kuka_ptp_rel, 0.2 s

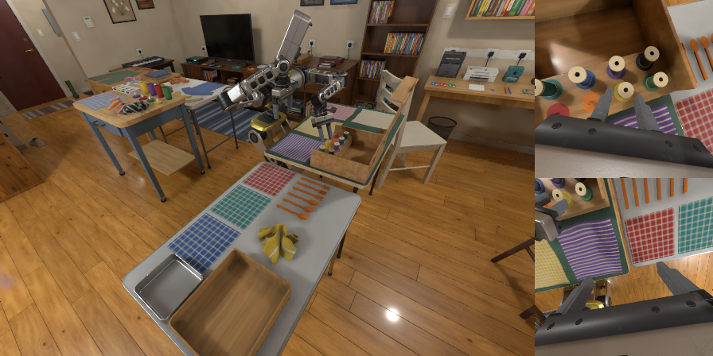R joints 156 77 -117 119 -58 115 -137, 282 -336 282, 0 0 -100, 6 -100 0, 110. L joints 94 -8 -94 84 66 -74 69, 449 -173 108, 45 -22 -86, -45 -89 0, 38. Torso joints 292. Base. Camera 899 -1179 728, -52 57 -63, 78 63 -7

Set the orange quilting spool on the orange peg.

L: PTP_REL {A1 2.06, A2 2.59, A3 2.31, A4 4.12, A5 1.68, A6 -2.59, A7 0.52}
